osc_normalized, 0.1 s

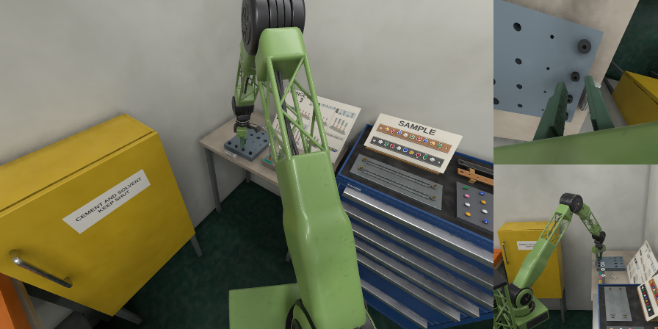R 867 131 66, 0 0 -100, -98 22 0, 27. Base. Head -5 44. Camera 21 187 741, 72 -6 -69, -9 -100 0

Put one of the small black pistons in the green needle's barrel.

[0.000, 0.000, -0.044, 0.000, 0.000, 0.000, 0.54, 0.000, 0.000, 0.000, 0.000, 0.000]
